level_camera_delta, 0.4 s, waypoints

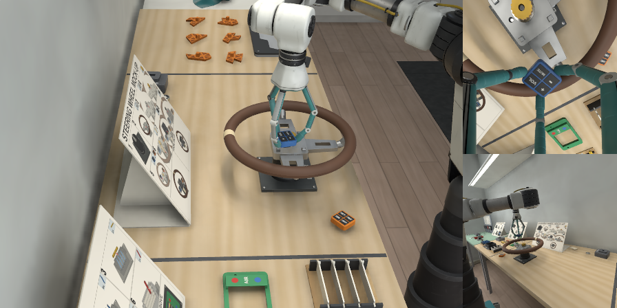R 146 760 1155, -1 100 -1, 49 0 -87, 46, tips 0 -28 199, 27 15 199, -26 15 199. Base. Camera 957, 1 58 82, 100 -2 0

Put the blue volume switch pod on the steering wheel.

R528559516500528499485t500510498i483491495m517492495 B500500500
